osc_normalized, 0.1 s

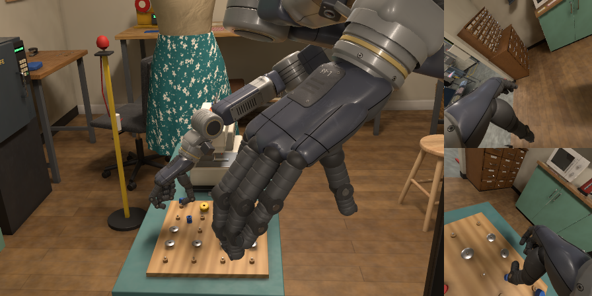R 564 -198 73, -4 13 -99, 96 26 -1, 24, tips 17 20 106, 17 74 108, 6 43 75, -10 40 66, -21 39 59. L 379 470 451, 0 0 -100, -96 -29 0, 96, tips 15 12 123, 21 -106 124, 4 -106 125, -13 -107 122, -28 -104 102. Base. Camera 437 805 661, 0 -92 -39, -100 2 -4

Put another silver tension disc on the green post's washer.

[0.005, 0.037, -0.083, 0.000, 0.000, 0.000, 0.50, 0.000, 0.000, 0.000, 0.000, 0.000, 0.000, 0.000, 0.000, 0.000, 0.000, 0.000, 0.000, 0.000, 0.000, 0.000, 0.000, 0.000, 0.000, 0.000, 0.000, 0.000, -1.00, 0.000, 0.000, 0.000, 0.000, 0.000, 0.000, 0.000, 0.000, 0.000, 0.000, 0.000, 0.000, 0.000, 0.000, 0.000, 0.000, 0.000, 0.000]
